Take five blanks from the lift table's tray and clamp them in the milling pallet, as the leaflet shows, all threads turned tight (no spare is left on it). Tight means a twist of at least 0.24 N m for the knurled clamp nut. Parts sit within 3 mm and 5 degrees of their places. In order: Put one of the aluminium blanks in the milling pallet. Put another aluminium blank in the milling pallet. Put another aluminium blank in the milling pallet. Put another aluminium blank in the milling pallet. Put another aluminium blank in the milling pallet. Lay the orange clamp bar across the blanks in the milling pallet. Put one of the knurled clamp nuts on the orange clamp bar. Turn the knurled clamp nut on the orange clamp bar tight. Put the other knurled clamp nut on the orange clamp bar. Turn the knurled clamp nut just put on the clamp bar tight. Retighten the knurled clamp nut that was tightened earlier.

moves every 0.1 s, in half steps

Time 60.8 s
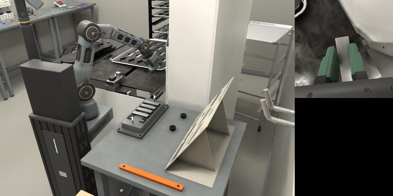C529 R509658637542584535563501422021e421583578

R502498392497524501500
R500500392497524501500
R500500392500524500500
R500498392500524500500
R500498392498524499500
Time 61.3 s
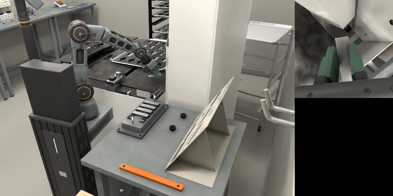C529 R509657607548584525545501411021e411581570

R499498391498524499500
R494498391499526502500
R487500392499528502500
R483500393498528499500
R478500393498528499500
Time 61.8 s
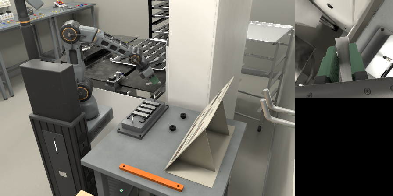C529 R506656577553584513522501402021e402581568

R474500393499530502500
R468500395499532502500
R463500397497534501500
R459500398497534501500
R455500401500534500500
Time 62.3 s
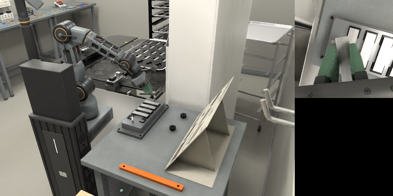C529 R497656549554584497492501400021e395581571

R451502401500534500500
R450500403497534501500
R450502403497534501500
R454508404499534502500
R462518410499532502500
